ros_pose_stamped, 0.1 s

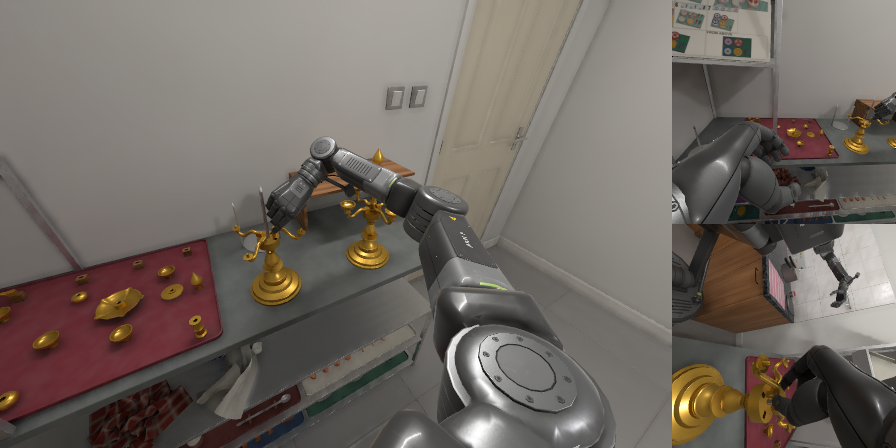R 522 -346 221, 44 37 -82, -50 86 12, 0, tips 16 36 124, 16 56 125, 7 45 63, -10 43 56, -22 41 51. L 302 319 365, 8 -70 -71, -98 10 -20, 40, tips 15 -20 124, 21 -74 125, 4 -74 125, -12 -75 122, -27 -77 109. Base. Head -47 33. Camera 61 -65 584, 56 -61 -56, -73 -68 2
right_pose: {position: {x: 0.5218, y: -0.3462, z: 0.2213}, orientation: {x: -0.230, y: 0.925, z: 0.131, w: 0.273}}
right_gripper: {position: 0.0000}
right_thumb: {thumb_x: 0.0156, thumb_y: 0.0360, thumb_z: 0.1237}
right_index: {index_x: 0.0160, index_y: 0.0564, index_z: 0.1253}
right_middle: {middle_x: 0.0067, middle_y: 0.0449, middle_z: 0.0632}
right_ring: {ring_x: -0.0104, ring_y: 0.0431, ring_z: 0.0562}
right_little: {little_x: -0.0220, little_y: 0.0415, little_z: 0.0510}
left_pose: {position: {x: 0.3020, y: 0.3186, z: 0.3649}, orientation: {x: 0.594, y: -0.710, z: 0.315, w: 0.210}}
left_gripper: {position: 0.0395}
left_thumb: {thumb_x: 0.0152, thumb_y: -0.0197, thumb_z: 0.1240}
left_index: {index_x: 0.0210, index_y: -0.0743, index_z: 0.1251}
left_middle: {middle_x: 0.0041, middle_y: -0.0742, middle_z: 0.1250}
left_ring: {ring_x: -0.0124, ring_y: -0.0749, ring_z: 0.1216}
left_little: {little_x: -0.0275, little_y: -0.0767, little_z: 0.1089}
base: {forward: 0.0000, left: 0.0000, turn_left: 0.000}
head: {pan: -0.819, tilt: 0.577}

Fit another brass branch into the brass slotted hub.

right_pose: {position: {x: 0.5226, y: -0.3492, z: 0.2198}, orientation: {x: -0.220, y: 0.917, z: 0.173, w: 0.286}}
right_thumb: {thumb_x: 0.0198, thumb_y: 0.0645, thumb_z: 0.1107}
right_index: {index_x: 0.0220, index_y: 0.0274, index_z: 0.1102}
right_middle: {middle_x: 0.0067, middle_y: 0.0443, middle_z: 0.0633}
right_ring: {ring_x: -0.0105, ring_y: 0.0434, ring_z: 0.0560}
right_little: {little_x: -0.0214, little_y: 0.0407, little_z: 0.0512}
left_pose: {position: {x: 0.3020, y: 0.3185, z: 0.3649}, orientation: {x: 0.594, y: -0.710, z: 0.314, w: 0.209}}
left_gripper: {position: 0.0396}
left_thumb: {thumb_x: 0.0153, thumb_y: -0.0195, thumb_z: 0.1241}
left_index: {index_x: 0.0210, index_y: -0.0744, index_z: 0.1251}
left_middle: {middle_x: 0.0041, middle_y: -0.0743, middle_z: 0.1251}
left_ring: {ring_x: -0.0124, ring_y: -0.0746, ring_z: 0.1216}
left_little: {little_x: -0.0274, little_y: -0.0773, little_z: 0.1089}
